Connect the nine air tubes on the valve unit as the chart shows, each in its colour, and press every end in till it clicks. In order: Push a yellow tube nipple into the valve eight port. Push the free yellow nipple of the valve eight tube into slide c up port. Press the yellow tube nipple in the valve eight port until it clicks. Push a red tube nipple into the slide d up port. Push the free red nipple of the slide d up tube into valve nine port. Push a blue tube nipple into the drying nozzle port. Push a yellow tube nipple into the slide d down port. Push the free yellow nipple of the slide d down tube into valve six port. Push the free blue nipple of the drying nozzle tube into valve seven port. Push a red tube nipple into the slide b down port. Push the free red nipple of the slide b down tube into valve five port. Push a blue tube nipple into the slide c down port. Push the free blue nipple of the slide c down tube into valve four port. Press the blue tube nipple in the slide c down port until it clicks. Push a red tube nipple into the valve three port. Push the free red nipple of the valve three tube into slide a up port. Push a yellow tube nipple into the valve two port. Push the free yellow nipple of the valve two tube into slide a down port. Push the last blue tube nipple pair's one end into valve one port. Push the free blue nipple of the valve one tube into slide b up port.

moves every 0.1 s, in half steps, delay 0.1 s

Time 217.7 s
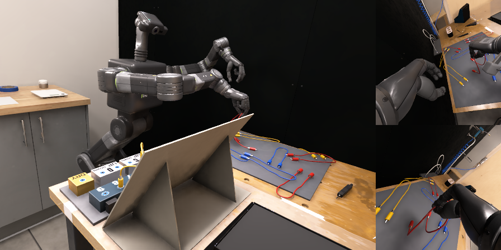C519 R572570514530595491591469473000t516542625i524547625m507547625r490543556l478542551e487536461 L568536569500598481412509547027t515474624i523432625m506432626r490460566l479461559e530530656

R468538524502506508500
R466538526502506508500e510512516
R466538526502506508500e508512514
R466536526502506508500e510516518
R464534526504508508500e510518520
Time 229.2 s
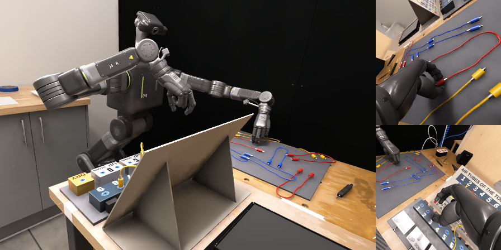C519 R499552446508597525595500469035t515522624i524571625m506572625r490540566l479539560e404540423 L597604522500600500536500593022t515472624i523435626m506435625r490460566l479461560e550555592

L500498504
hold
hold
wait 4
L498500502
Lt500494500i500506500m500505500
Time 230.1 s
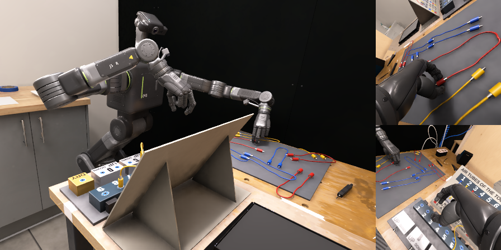C519 R499552446508597525595500469035t515522624i524571625m506572625r490540566l479539560e404540423 L597604522500600500536500593022t515472624i523435626m506435625r490460566l479461560e550555592

hold
Li500507500m500505500
Lt500495500i500505500m500505500
Lt500497499i500503499m500501499
Lt501492497i499504498m500502498r500500498l500500498
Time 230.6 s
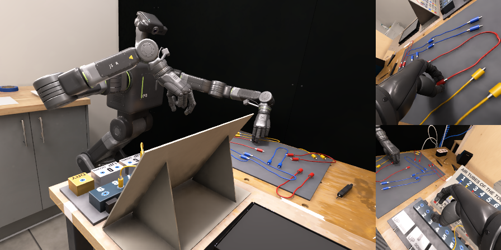C519 R499552446508597525595500469035t515522624i524571625m506572625r490540566l479539560e404540423 L597604522500600500536500593011t515467625i524441626m506441626r490460566l479461560e550555592

Lt501487495i499506497m500504497r500500497
Ll501500497
Lt501488496i499507497m500505498r500500497
Lr500500497l501499497
hold
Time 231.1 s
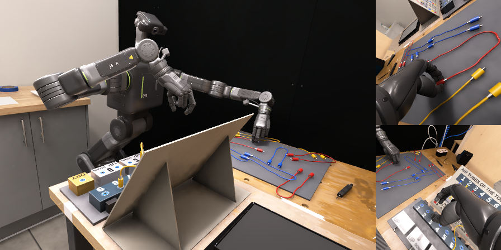C519 R499552446508597525595500469035t515522624i524571625m506572625r490540566l479539560e404540423 L597604522500600500536500593009t515465624i524442625m507440625r490460562l479461556e550555592

Lt502488496i498507498r500500497l500500498
Ll500500498
L498492504r499500497l500500498
L498464504
L498432502r500499498l500499498
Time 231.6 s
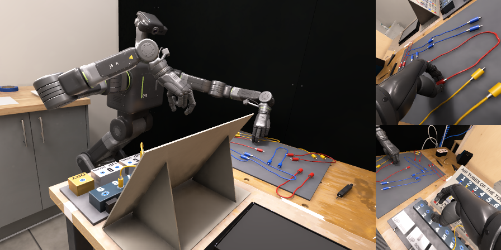C519 R499552446508597525595500469035t515522624i524571625m506572625r490540566l479539560e404540423 L597604522500600501536499593009t515465624i523441625m507440625r490460558l479460553e550555592

L488408500496502494500
L478398500496500490500
L472392502494500486500r499499499l500499499e507460550
L470390500494500484500e503454546
L466392500494500482500
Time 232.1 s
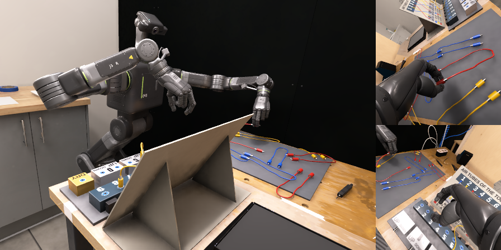C519 R499552447508597525595500469035t515522624i524571625m506572625r490540566l479539560e404540423 L593580521508600497536500593009t515465624i523441625m507441625r490458556l478459551e551547600

R504498504500498500500 L464392498492500482500r500498500
R522502518496490498500e526492498 L466394500492500484500
R544508535490480498500 L466394500492500484500
R565510549486472496500 L466394500494500482500
R573514555484470496500 L466398500494500482500
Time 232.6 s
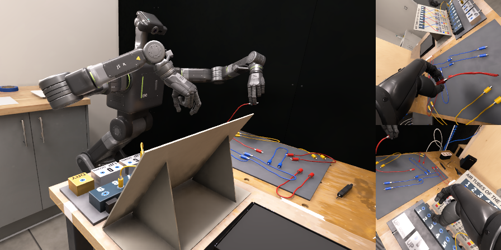C519 R505553451507598521597498478035t515522624i524571625m506572625r490540566l479539560e408539422 L585552521524597491536500593009t515465624i523441625m507441625r490457556l478458550e551536608

R577514559484468496500 L466392500492500482500e494448506
R577514561484466496500 L464394502492500482500e492448506
R577514561484466496500 L464400504494500484500e488452506
R577516561484468496500 L466408506494500486500
R577520563484468496500 L468418510494500486500
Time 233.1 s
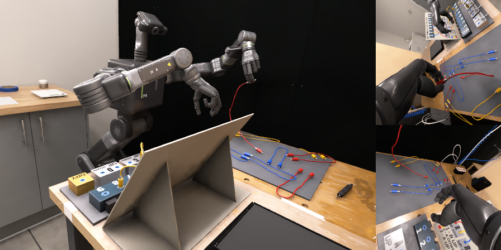C519 R525558465504600509600495508035t515522624i524571625m506572625r490540566l479539560e432541423 L577526520538591485535500594009t515465624i523441625m507441625r490457556l478458550e549524610

R579522563486468494500 L472426512494500486500
R581524567486468494500e586502535 L472434516496498488500
R579526565486470496500 L474442522496498490500
R577526565486472496500 L474454530498500492500
R577530567488474496500 L476466538
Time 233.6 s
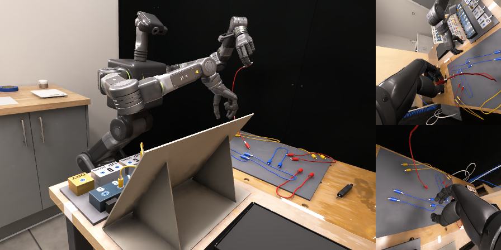C519 R546564480506600497593495536035t515522624i524571625m506572625r490540566l479539560e456541432 L571509524548586482535501594009t515465624i523441625m507441625r490457556l478458550e547516612

R575532567488476494500 L482482542500500498500
R573534565488476496500 L484492542
R573534565488476496500 L486498538
R571532563490478496500e563504567 L486500534
R561530555492480496500e555502563 L488498532
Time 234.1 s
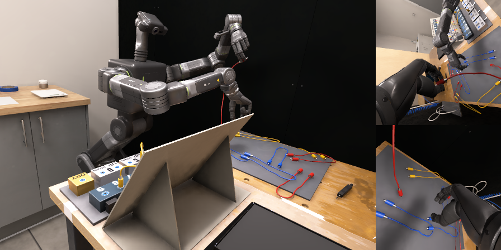C519 R566573497510599489583498556035t515522624i524571625m506572625r490540566l479539560e476544447 L567506534549585481535500594009t515465624i523441625m507441625r490457556l478458550e545515620

R551522543492484496500 L488498528e492500528
R540518536494486496500 L490496516e494498518
R530512526496490496500
R516508514 L496498498
hold
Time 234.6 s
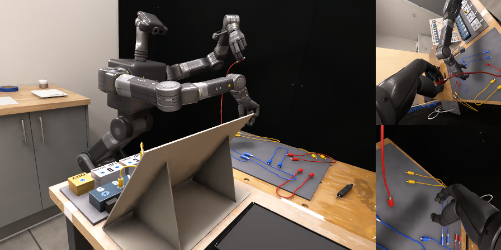C519 R578579507513598485575500566035t515522624i524571625m506572625r490540566l479539560e487544461 L566506540549585481535500594009t515465624i523441625m507441625r490457556l478458550e544516625

hold
R496498498500500500500
hold
hold
hold
hold
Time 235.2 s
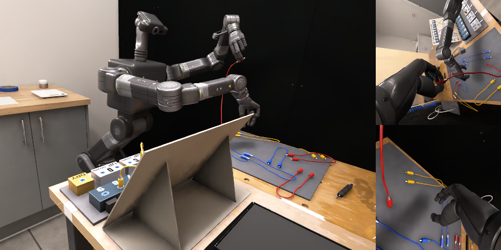C519 R578579507513598484575500566035t515522624i524571625m506572625r490540566l479539560e487544462 L566506539549585482535500594009t515465624i523441625m507441625r490457556l478458550e544516625

R496496498 L496498496
hold
hold
L496496498
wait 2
R482504504502510502500
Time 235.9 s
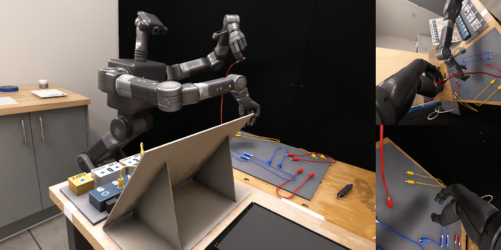C519 R578579507513598485575500566035t515522624i524571625m506572625r490540566l479539560e487544462 L566506539549585482535500594009t515465624i523441625m507441625r490457556l478458550e544516625

R466512512504522506500
R452518517506532510500
R446518519508534512500
R444522519510536512500
R444526523508536512500 Lt503488497m499505499
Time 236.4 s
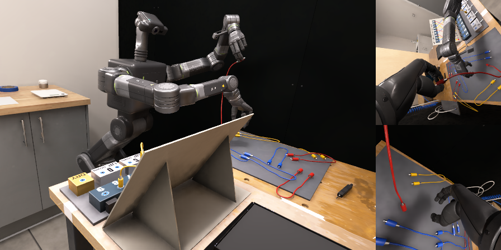C519 R569583511503599487588503548035t515522624i524571625m506572625r490540566l479539560e485545458 L566506539549585482535500594009t515465624i523441625m507441625r490457556l478458550e544516625

R450530523508532512500
R456532525506526510500
R470538522
R482536520502506502500e502514504
R490522510
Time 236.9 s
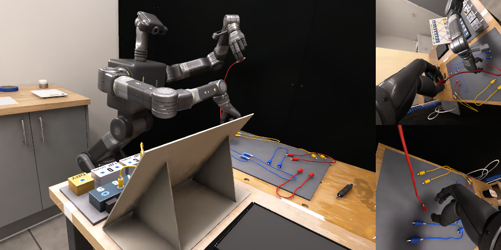C519 R558592517494600493596508528035t515522624i524571625m506572625r490540566l479539560e483550456 L566506539549585482535500594009t516465624i523441626m506441625r490457556l478458550e544516625

R494506504500500500500
hold
hold
hold
Lt501488496
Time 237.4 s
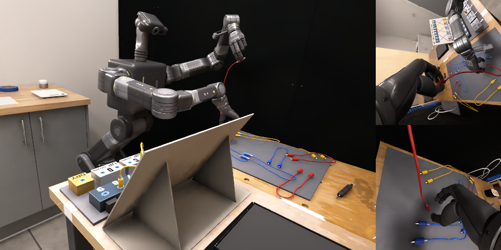C519 R558594518494600493596508528035t515522624i524571625m506572625r490540566l479539560e483550456 L566506539549585482535500594009t516465624i523441626m506441625r490457556l478458550e544516624

R498500500t500502500i500498500m500498500
R492510512496498500500t500504499
R486524524492494498500t500502500
R486532524492494498500t500503500i500498500m500499500
R490532510t500500501i500499500
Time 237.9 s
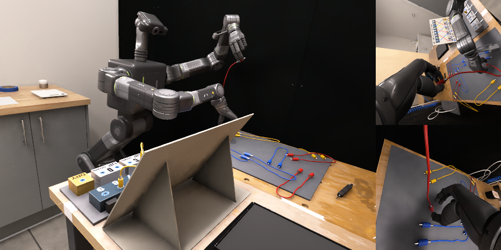C519 R556598521495599489595508530030t515525624i524569625m506570625r490540566l479539560e484551458 L566506539549585482535500594009t516465624i523441626m506441625r490457556l478458550e544516624

R494520500t500499500 L496498498
Ri500501500
hold
Rt500502500i500497500m500498500
Rt500505500i500495500m500495500
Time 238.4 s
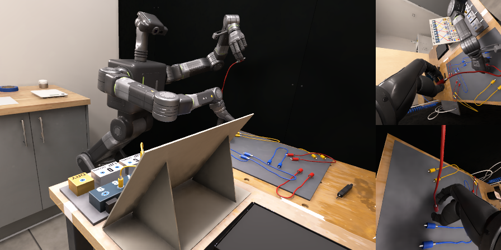C519 R556601521495599488595509530030t515524624i524569625m506569625r490540566l479539560e484554459 L566506539549585482535500594009t516465624i523441626m506441625r490457556l478458550e544516624

Ri500494500m500495500
R498498500t500504500i500494500m500495500
Rt500504500i500494500m500495500
Rt500504500i500494500m500495500 Lt500488496i500507498
Rt500504500i500495500m500495500
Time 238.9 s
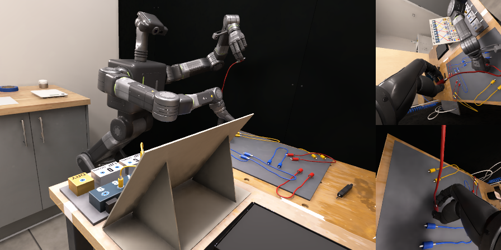C519 R556601521495599488595509530015t515531624i524560626m506561625r490540566l479539560e484554459 L566506539549585482535500594009t516465624i523441626m506441625r490457556l478458550e544516624

Rt500504500m500495500
Rt500504500m500497500
Rt500504499i499497499m500498499
Rt501509497i499494498m500496498r500500497l500500498
Rt501512495i499493497m500495496l501500497
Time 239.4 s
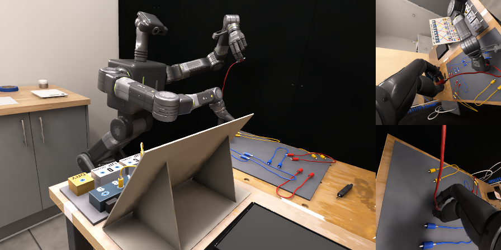C519 R556601522495599488595509530009t515533625i524557626m506558626r490540566l479539560e484554459 L566506539549585482535500594009t515465624i525442626m506441625r490457556l478458550e544516624

Rt501512496m499495497r500500497
Rt501512496m499495497r500500497l501501497
Rr500500497
Rt501512496i498494498m500494498r500500497l500500498
Rr500500497l500500498
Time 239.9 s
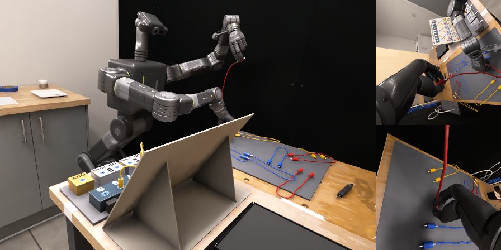C519 R556601521495599488595509530006t515535624i524555625m506557624r490540561l479540555e484554459 L566506539549585482535500594009t515465624i525442626m506441625r490457556l478458550e544516624

hold
Rr500501498l500501498
hold
R496490500 L502512494500498502500
R496474500r499501499l500501499 L512540486500492508500
R498458498 L522570478500484514500
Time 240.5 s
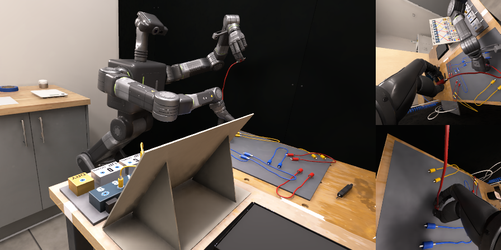C519 R556601522495599488595509530006t515535624i523555625m506557625r490541558l479540552e484554459 L566507539549585482534500594009t515465624i525442626m506441625r490457556l478458550e544516624

R496448492 L528590472500480518500
R488442484502502500500r500501499l500501499 L532600468500478520500e510540500
R480444472504502500500 L534604466500478520500t502487496
R472450464508504500500 L532600468500480520500
R468458458508504500500 L532602468502480520500
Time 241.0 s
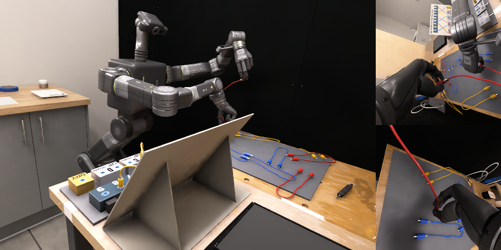C519 R554589519495599490595508530006t515535623i523555625m506557625r490542556l478542551e483548455 L574530532537592489518504598009t515465624i525442626m506441625r490457556l478458550e547525624

R467458456508504500500 L534602468502478520500
R465460454508504500500e461484456 L534602466500478520500e510538478
R465462452508504500500 L534602468500478520500e508536478
R463464452508504500500 L532600470500478520500
R463466454510504500500 L530602470500480520500
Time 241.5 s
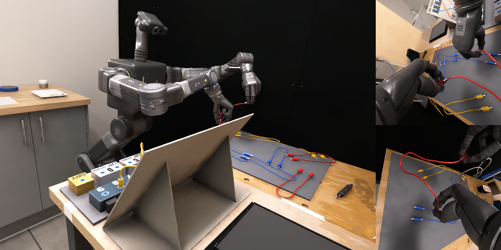C519 R546579508495600497596505526006t515535623i523555625m506557625r490542556l478542551e473544444 L582557524521598496498504600009t515465624i525442626m506441625r490457556l478458550e550536619

R465466454510504500500 L532602470500480518500
R470470458508504500500 L532604472500480516500
R472472462506504500500t500511497m500493497r500501499 L528606474500480516500
R476476468506504500500 L522598480500484514500e502538464
R480478472 L514590488500490508500e498536478
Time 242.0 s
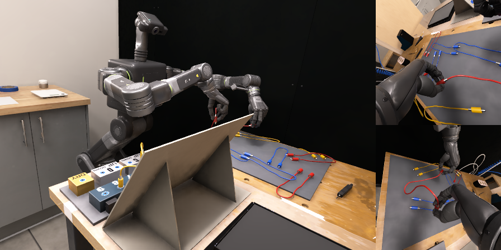C519 R538571497496600505597503523006t515535623i523555625m506557625r490543556l478542551e462544436 L590585516504600499480502598009t515465624i525442626m506441625r490457556l478458550e551548610

R482482478504502500500 L508574494500496504500e496530486
R484484482504502500500 L500560498
R486486486 L498538500t501493498i499504499m500502499
Lt500499500i500501500m500501500
Lt500501500i500499500m500499500
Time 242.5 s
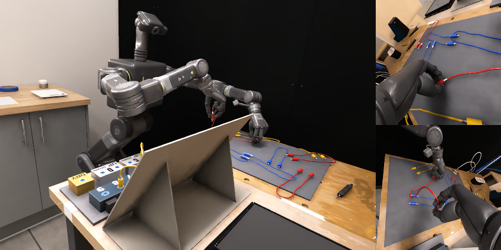C519 R534567492496600508598502521006t515535624i523555625m506557625r490543555l478542551e456543432 L592603514499600500475500597009t515465624i525442626m506441625r490457556l478458550e550555606

L500494500t500501500i500498500m500499500
L500480500t500502500i500497500m500498500
L498450500t500503500i500497500m500497500
L494422500502496496500t500504500i500496500m500496500r500502502l500501502
L488406498504488488500t500508500i499492500m500491500r500501503l500501503
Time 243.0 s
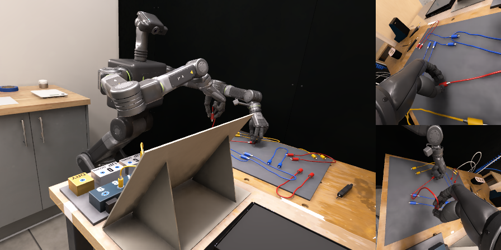C519 R534567491496600508598502521006t515535624i523555625m506557625r490543555l478542551e456543432 L592600514499600500475500597015t515468625i525438626m506438626r490457556l478458550e550554606

R506486500502500500500 L484412494508482480500t500508500i499491500r500502506l501502506
R522460500 L484434492508482478500r500500504l500500504
R538436502504502500500 L486458494508482480500r500500504l500500502e502462496
R548420501504502500500 L488472496506486484500r500500502l500500502
R552412501504502500500 L492480498504490488500r500500502
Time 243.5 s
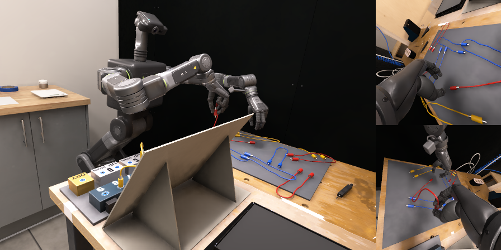C519 R538560491496599510598502521006t515535624i523555625m506557625r490543555l478542551e460540434 L590581513514599506463500593033t515477625i524429626m506429626r490458562l478460556e551543607

R550416501504502498500 L494488500r500500502
R544422501504504498500e532454532 Ll500500502
R540430502 Lr500501501
R536434500504502500500 Ll501500501
R532440498 Lr500501501l501501501
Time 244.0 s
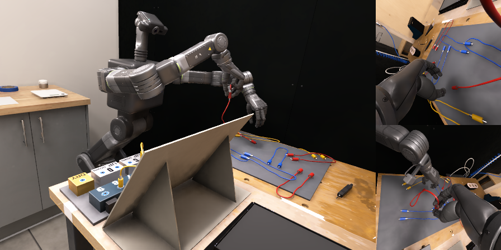C519 R551540491496599514598501519006t515535624i523555625m506557625r490543555l478542551e470528442 L589579513519598508458501591034t515478625i524428626m506429626r490459565l478460559e551540607

R526444492504502498500
R520448490
R512454484502502498500t499511496
R500462478
R490474474
